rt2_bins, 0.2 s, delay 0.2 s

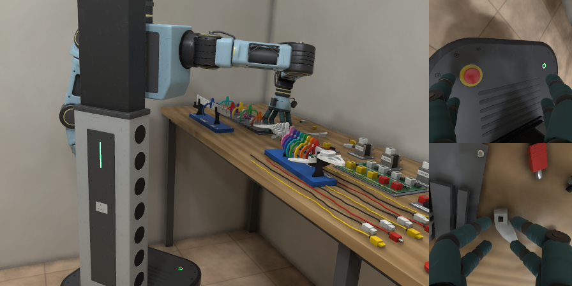R 410 -363 784, -18 7 -98, -40 -92 1, 25, tips 18 -19 132, 19 22 131, -19 21 131, -19 -20 131. L 126 107 345, 19 -49 -85, -5 -87 49, 112, tips 19 66 131, 19 -66 131, -19 -66 131, -19 66 131. Base. Camera -1116 -833 1173, 87 41 -27, 44 -90 5

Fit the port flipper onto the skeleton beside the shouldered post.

0 128 128 128 128 128 128 236 128 131 128 128 126 128 128 126 128 128 131 128 128 128 128 128 128 128 0 128 128 128 128 128 128 128 128 128 128 128 128 128 128 128
